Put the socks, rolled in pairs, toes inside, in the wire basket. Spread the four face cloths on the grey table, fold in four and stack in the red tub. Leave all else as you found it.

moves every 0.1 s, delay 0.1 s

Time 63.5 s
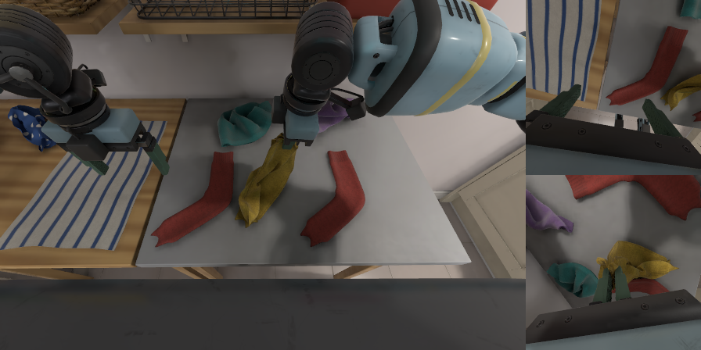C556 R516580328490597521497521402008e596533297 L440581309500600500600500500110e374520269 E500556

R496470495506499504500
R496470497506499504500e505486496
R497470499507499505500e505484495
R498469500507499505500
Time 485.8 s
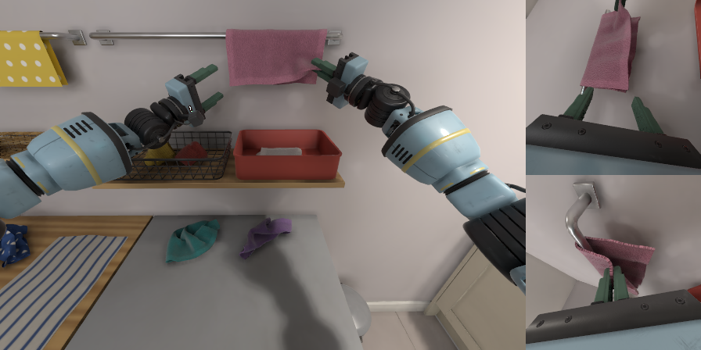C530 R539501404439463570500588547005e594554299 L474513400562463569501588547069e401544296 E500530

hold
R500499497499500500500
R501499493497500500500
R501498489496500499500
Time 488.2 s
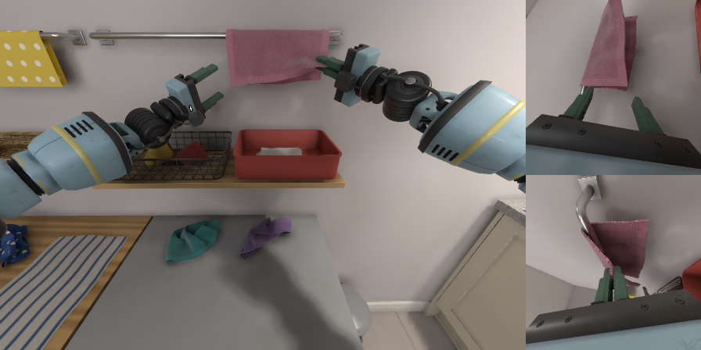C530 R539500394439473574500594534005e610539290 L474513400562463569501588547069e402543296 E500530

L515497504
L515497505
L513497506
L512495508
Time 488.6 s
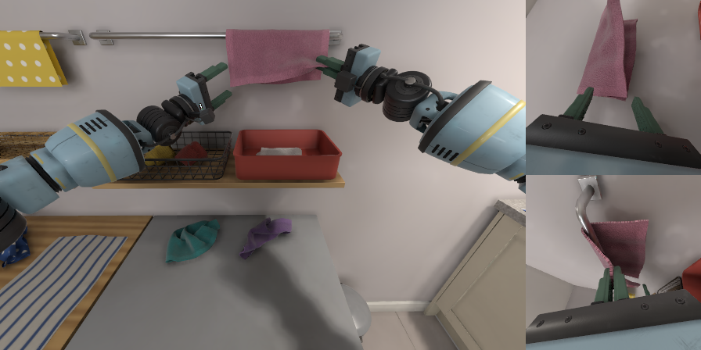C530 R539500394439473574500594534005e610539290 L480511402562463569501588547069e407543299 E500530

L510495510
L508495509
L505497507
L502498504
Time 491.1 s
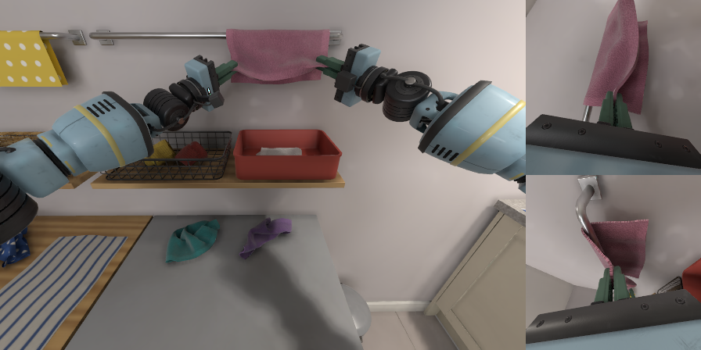C530 R539500394439473574500594534005e610539290 L485503403562463569500588547003e412538300 E500530

hold
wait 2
L500500499499500500500
R500498497498500499500 L500498497497499500500
R500495494495500499500 L500496494495499500500
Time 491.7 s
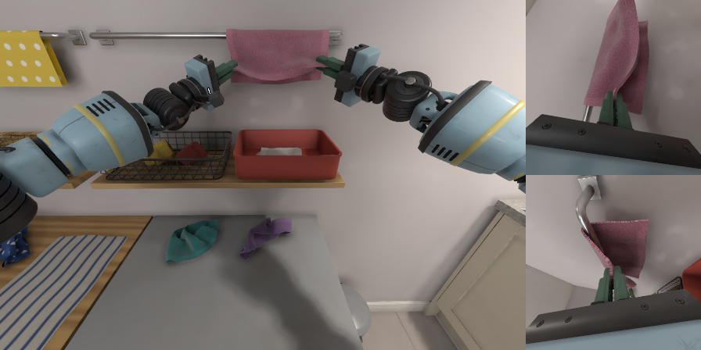C530 R539500394439473574500594534005e610539290 L486503402562464569500589546003e412538300 E500530

R500491490491500500500 L500492487492500500500
R500490487489500500500 L499488482489501500500e494520500
R501488483486500499500 L497486479486500500500e495513499
R502487481484500499500 L497483475484499500500
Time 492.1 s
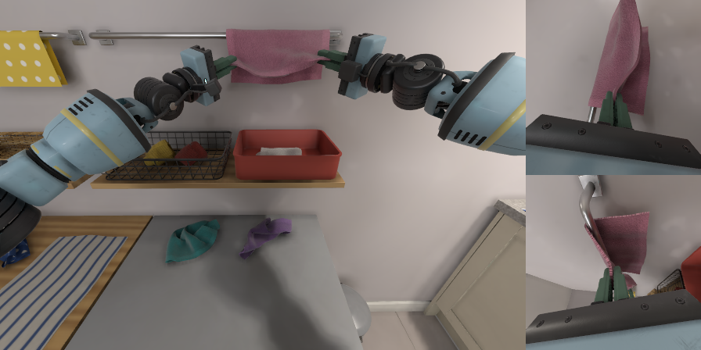C530 R539496390439481577500597524005e613524284 L485500397562473573500594535003e409545300 E500530

R503486480484501499500 L497483473483500500500
R502489480485501499500 L498484472482500500500
R501488479486501499500 L499486473482500500500
R500489477486501499500 L499487473484500500500
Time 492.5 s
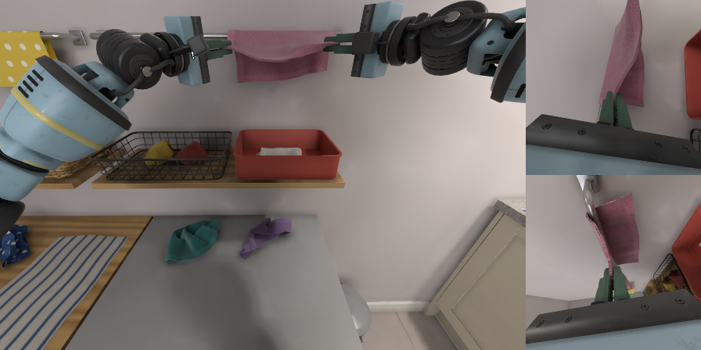C530 R540490381439499579500600501005e611502272 L484493386562492578500599510003e406541298 E500530

R500488474485500500500e492472473 L498487472484500500500
R499488472485500500500e495479476 L497486471484500500500
R498490472486500499500e497485480 L496487470484500500500
R498492473486500499500e502493487 L496489470484500500500
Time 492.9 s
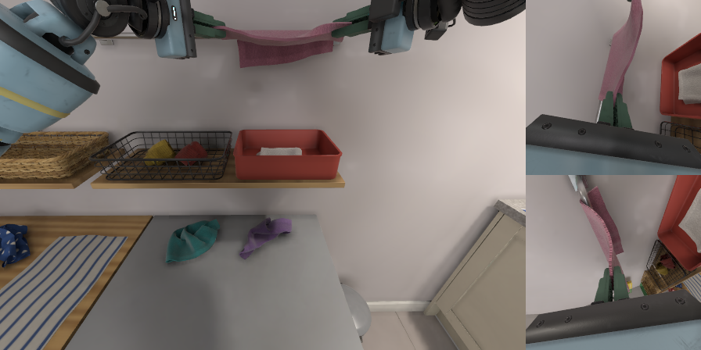C530 R540485370439516578500598480005e608490260 L483487374562511578500599486003e404532295 E500530

R498496474486500500500e507501493 L496492471485501500500
R499499475486500500500e508503496 L496496472485501500500
R498503475485500500500e507504498 L496501472484500501500
R496502474485501500500e505502497 L496501470484500501500
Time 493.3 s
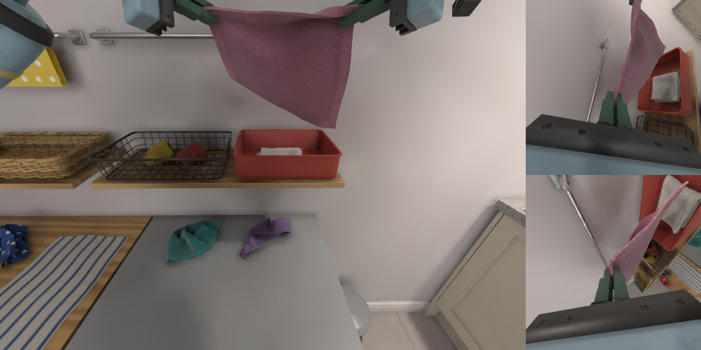C530 R539483358439532572500591459005e610489255 L481483360562529573500593463003e402524292 E500530

R496505475486501500500e503501498 L496505471484500500500
R496503477487500500500e502500498 L496504473485500500500
R497503483489500500500 L497504480488500500500
R498502489493500500500 L498502487492500500500
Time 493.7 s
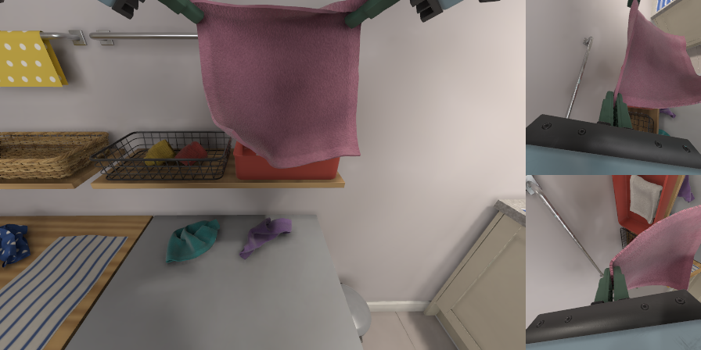C530 R537485347440547564500581441005e611489254 L479485347562546564500581442003e401519290 E500530

R498502494 L499502493495500500500
R499500498499499500500
hold
hold
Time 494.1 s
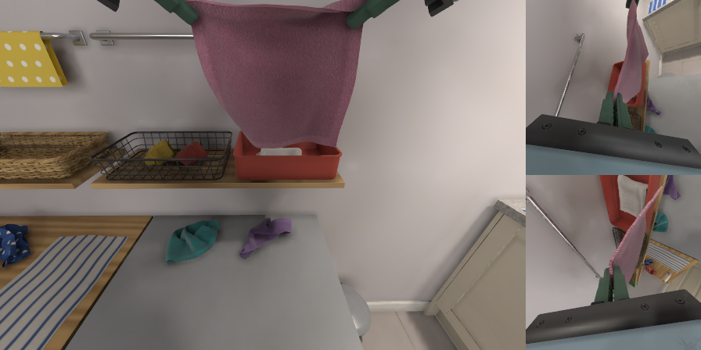C530 R536485343439551561500577436004e611489254 L478485344562551560500576435003e401518289 E500530

hold
hold
hold
hold
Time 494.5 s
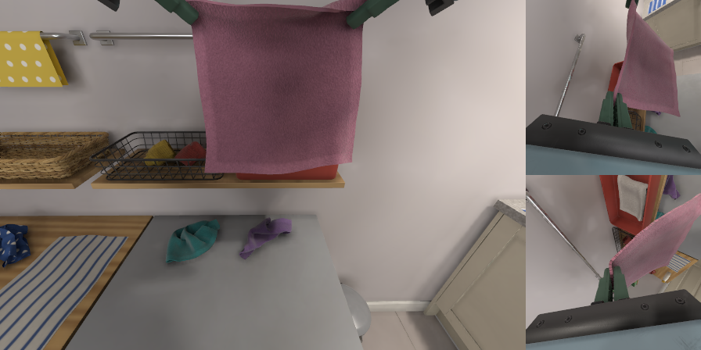C530 R536485344439551561500577436004e611489254 L478485344562551560500576436003e401518289 E500530

hold
hold
hold
hold
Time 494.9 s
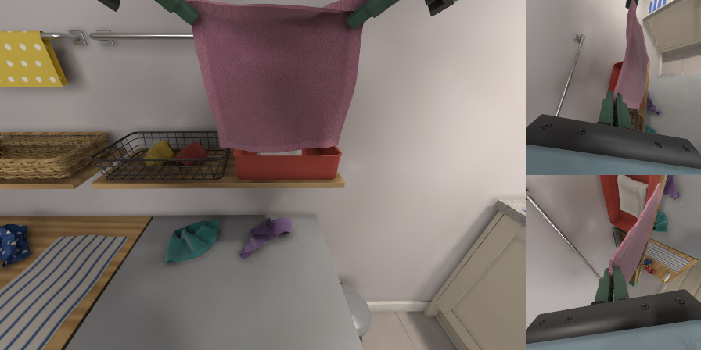C530 R536485344439551561500577436004e611489254 L478485344562551560500576436003e401518289 E500530

B498496500
B495489500
B492482500
B489476500
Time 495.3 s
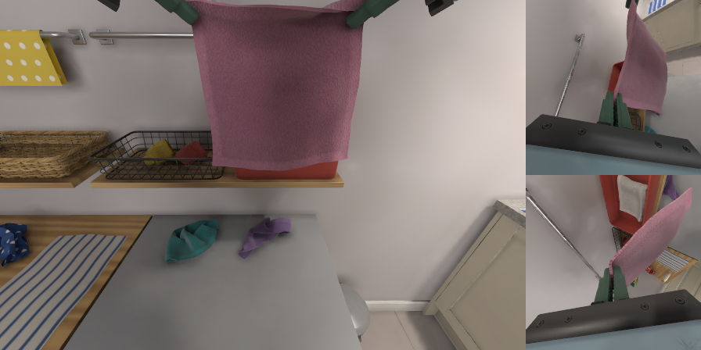C530 R536485344439551561500577436004e612489253 L478486344562551560500576435003e402518289 E500530

B487471500
B486469501
L500500500 B486469501
B487471500
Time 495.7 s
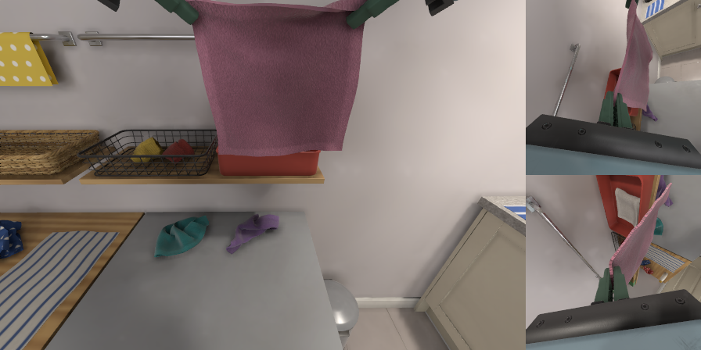C530 R536485344439551561500577436004e611489254 L479485344562551560500577436003e401518289 E500530

B490476500
B492483500
B495490500
hold
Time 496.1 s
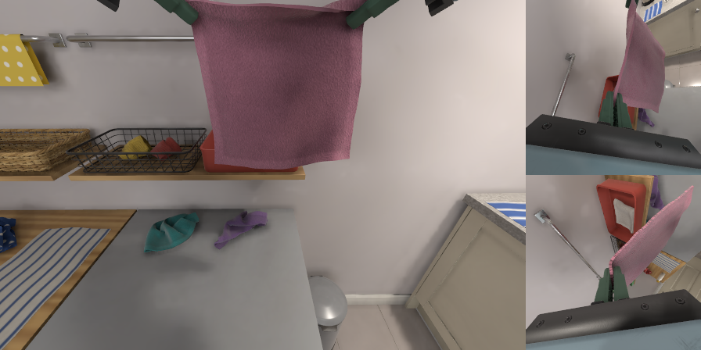C530 R536485344439551561500577436004e610489254 L478485344561551560500577436003e400518289 E500530

hold
hold
hold
hold
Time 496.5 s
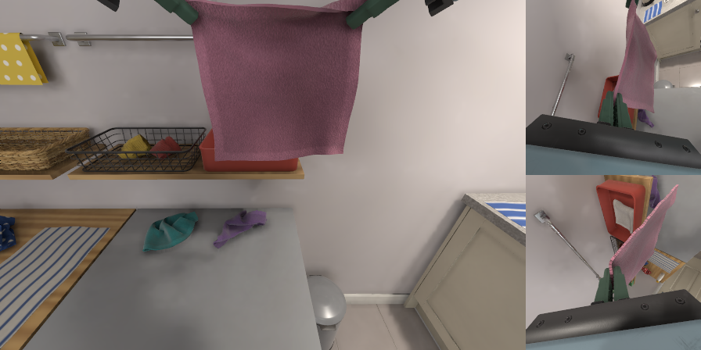C530 R536485344439551561500577436004e612489254 L478486344562551560500576436003e402518289 E500530

hold
hold
hold
hold
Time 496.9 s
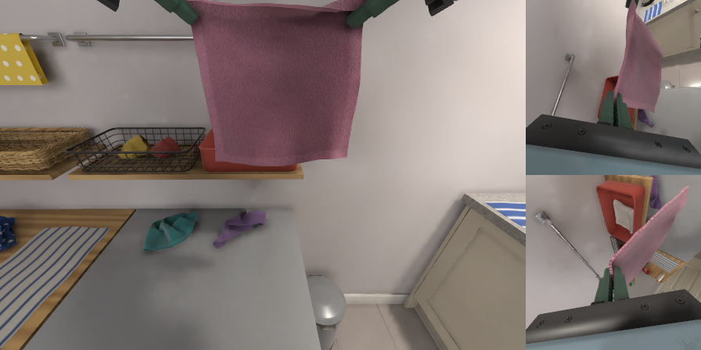C530 R536485344439551561500577436004e611489254 L478485344562551560500577436003e401518289 E500530

hold
hold
E500506
E500528
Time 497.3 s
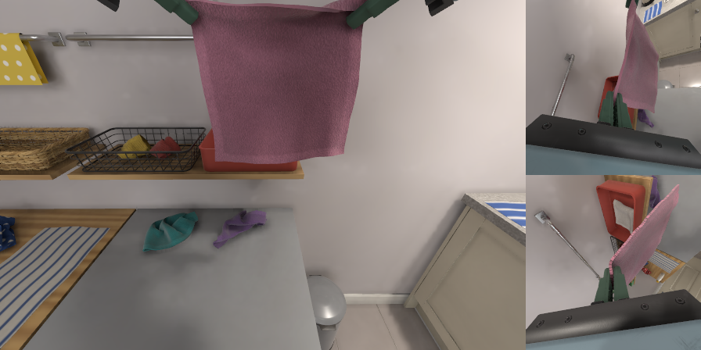C530 R536485344439551561500577436004e611489254 L478485344562551560500577436003e401518289 E500530

E500556
E500577
E500577
E500555
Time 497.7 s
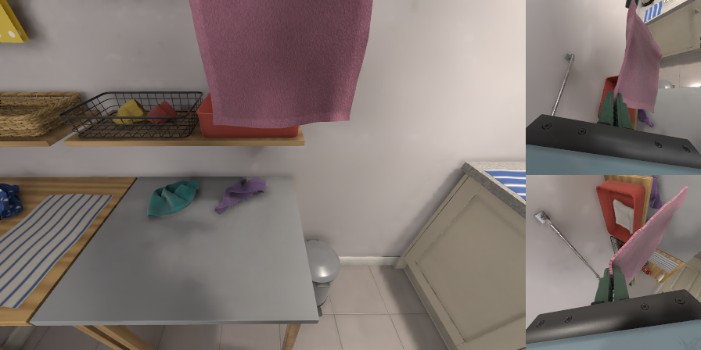C541 R536481345439551561500577436004e611485256 L478481346562551560500576436003e401514291 E500541

hold
hold
hold
hold
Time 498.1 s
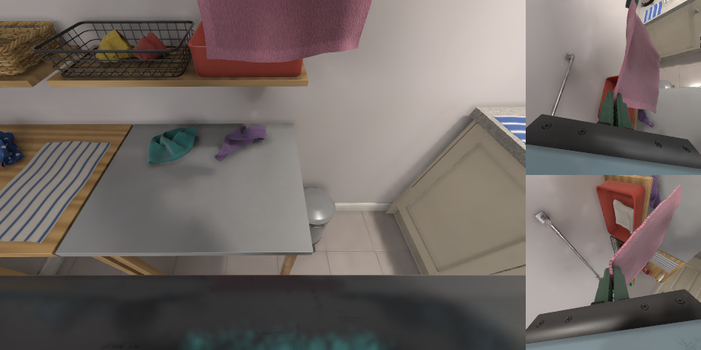C552 R536478348439551561500577436004e611481258 L478478348562551560500576436003e401510293 E500552

hold
hold
hold
hold
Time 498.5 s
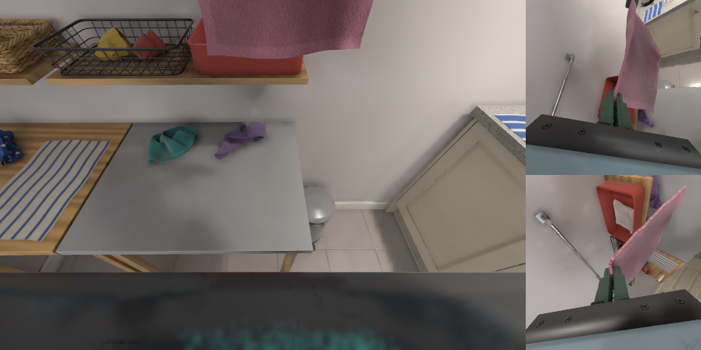C552 R536478348439551561500577436004e611481258 L478478348562551560500577436003e401510293 E500552

hold
hold
hold
hold
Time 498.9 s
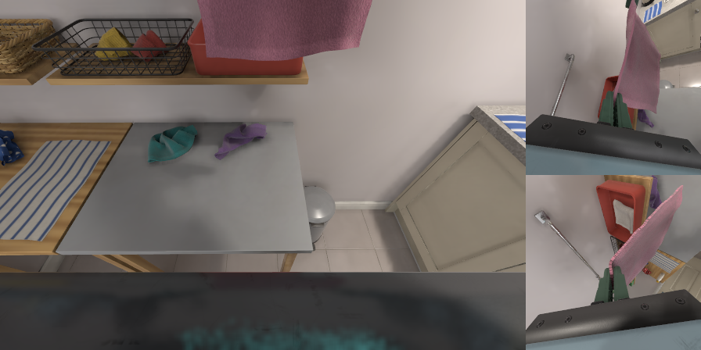C552 R536478348439551561500577436004e611481258 L478478348562551560500576436003e401510293 E500552

hold
hold
R500503501 L500503501
R500506503e503505505 L500506503499500500500
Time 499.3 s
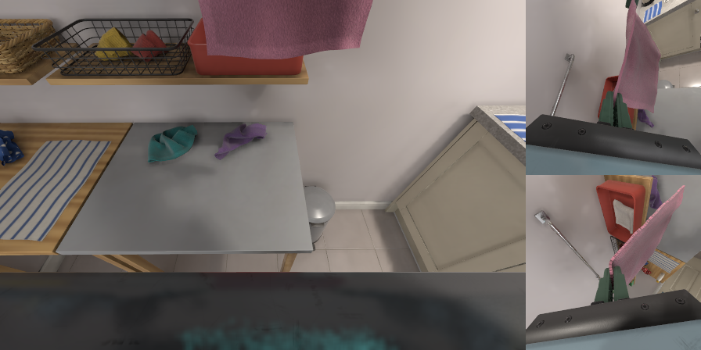C552 R536478348439551561500577436004e611481258 L478478348562551560500576436003e401510293 E500552

R500511505498500500500e505510510 L499511505
R500516507e505511512 L499516507498500500500
R500522509498500500500e506513513 L499522510497500500500
R499525510497500500500e506515514 L500525511497500500500
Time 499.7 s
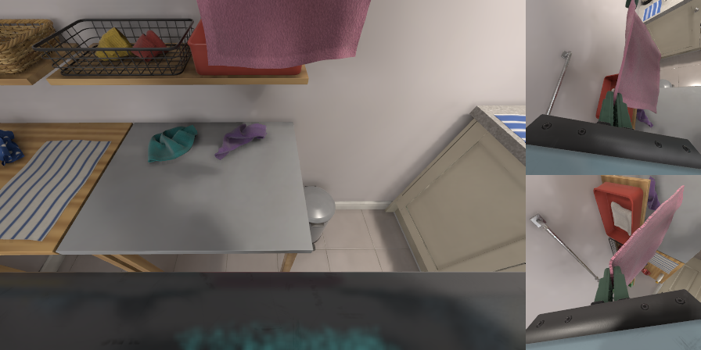C552 R536482350439552560500576435004e613484262 L478483350561552559500575434003e400513294 E500552

R499529511496500500500e506518516 L500529512497500500500
R499531512496500500500e506520517 L499531512497500500500
R499533512497500500500e505518515 L498533512497501500500
R499535512497500500500e503514512 L499535513496501500500
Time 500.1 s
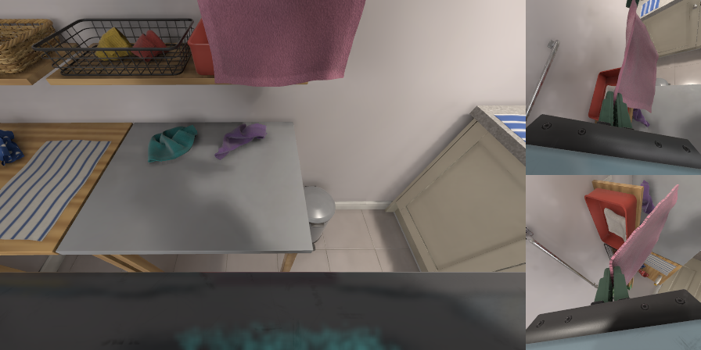C552 R536495355439555557500572431004e616492269 L478495355561554557500572431003e398520295 E500552

R500537512496500501500e502512510 L499538513496500500500
R500538512496500501500 L499538512496500500500
R499538511496500500500 L499538511496500500500
R499536509496500500500 L499536510497500500500
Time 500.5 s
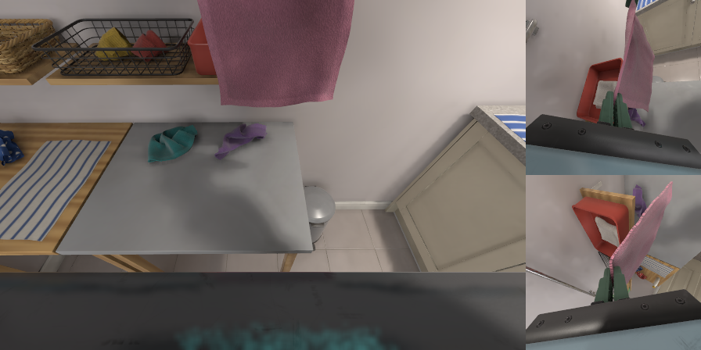C552 R535511360439557554499569427004e617498274 L477511361562558553500568427003e396529296 E500552

R499536507497500500500 L498535508497500500500
R499535506497500500500 L498534506497500500500
R499532504497500500500 L499532505497500500500
R499532503497500500500 L500532504
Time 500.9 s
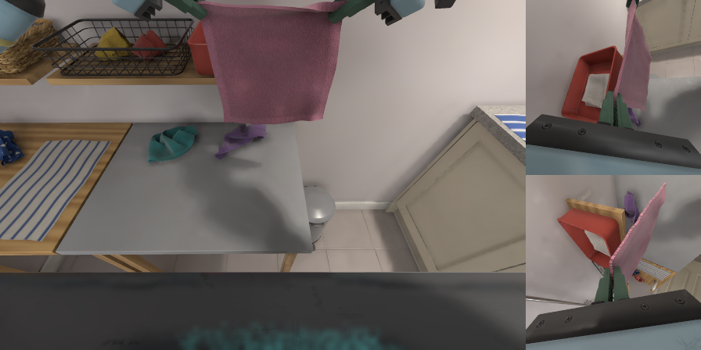C552 R535527364439560552499565424004e618503278 L477527364562560551500565424003e394537296 E500552

R499533503 L499533503498500500500
R499534503498500500500 L498533503498500500500
R499534502498500500500 L499534503498500500500
R499535502498500500500 L499535502498500500500
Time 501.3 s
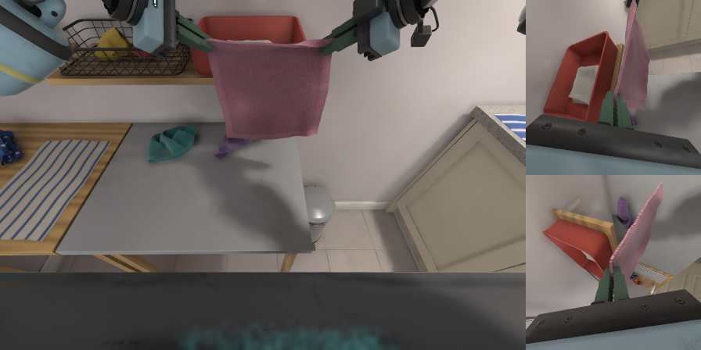C552 R535542366439562550499562422004e618508280 L476542366562562549500562422003e392545295 E500552

R500535502498500500500 L499535502498500500500
R499534501498500500500e498510507 L499534502498500500500
R499533501498500500500e497507506 L499533501498500500500
R499532500498500500500e498509506 L499532501498500500500
